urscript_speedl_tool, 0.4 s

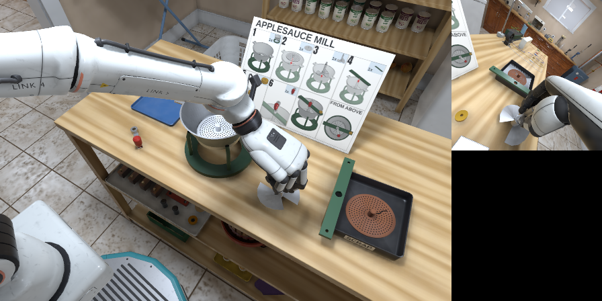R 120 628 390, 5 100 -3, 86 -5 -51, 3, tips 22 53 176, 34 76 178, 8 79 178, -14 57 86, -30 57 77. Base. Camera 729, -3 79 61, 100 3 0

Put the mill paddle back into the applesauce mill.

speedl(in_tool([0.007, -0.007, -0.232, 0.00, 0.00, 0.00]), a=5)
rq_move(255)
set_thumb([0.000, 0.012, -0.005])
set_index([-0.002, -0.006, -0.001])
set_middle([0.001, -0.006, -0.003])
set_ring([-0.002, 0.002, -0.010])
set_little([-0.002, 0.003, -0.008])
set_base([0.000, 0.000, 0.000])
